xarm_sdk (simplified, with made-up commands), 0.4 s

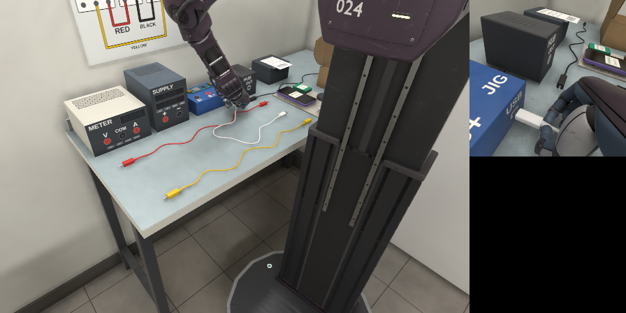R -195 -497 796, -7 -47 -88, -99 14 0, 0, tips 14 31 90, 16 45 92, 5 37 55, -8 34 50, -18 33 45. Base. Camera 528 128 1322, -60 -50 -62, -65 76 2
arm.set_servo_cartesian([-194.8, -497.2, 796.5, 180.0, -28.6, -98.0])
arm.set_gripper_position(0)
arm.move_thumb(13.8, 31.3, 89.7)
arm.move_index(15.6, 45.5, 91.7)
arm.move_middle(5.4, 36.8, 54.6)
arm.move_ring(-8.0, 33.8, 49.8)
arm.move_little(-17.7, 33.0, 44.8)
base.move(0.0, 0.0, 0.0)

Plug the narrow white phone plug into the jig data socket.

arm.set_servo_cartesian([-195.8, -504.2, 796.6, 179.9, -28.7, -97.8])
arm.set_gripper_position(6)
arm.move_thumb(14.8, 32.0, 89.7)
arm.move_index(16.2, 43.5, 90.5)
arm.move_middle(5.4, 37.0, 57.5)
arm.move_ring(-8.0, 34.3, 51.3)
arm.move_little(-17.7, 34.0, 45.8)
